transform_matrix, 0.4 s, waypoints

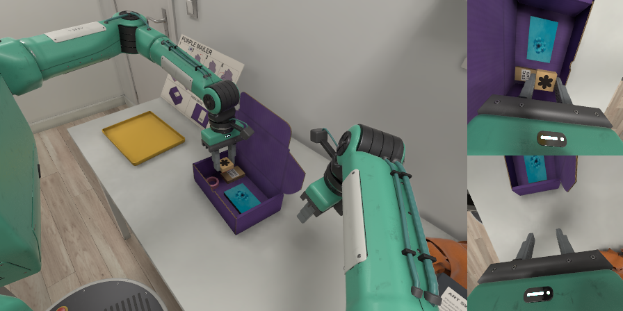R 620 -227 200, -3 27 -96, 99 10 0, 46. L 561 68 119, 0 -8 -100, -100 -10 1, 39. Base. Camera 294 -460 660, 37 66 -65, 88 -47 2
right matrix: -0.099 0.995 -0.030 0.620 0.957 0.104 0.269 -0.227 0.271 -0.002 -0.963 0.200; gripper: 0.046
left matrix: 0.098 -0.995 0.000 0.561 -0.992 -0.098 -0.084 0.068 0.084 0.008 -0.996 0.119; gripper: 0.039
base: 0.000 0.000 0.000

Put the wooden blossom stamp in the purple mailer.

right matrix: -0.099 0.995 -0.031 0.620 0.958 0.104 0.268 -0.226 0.270 -0.003 -0.963 0.200
left matrix: 0.096 -0.995 0.002 0.561 -0.991 -0.096 -0.090 0.065 0.090 0.007 -0.996 0.106; gripper: 0.037
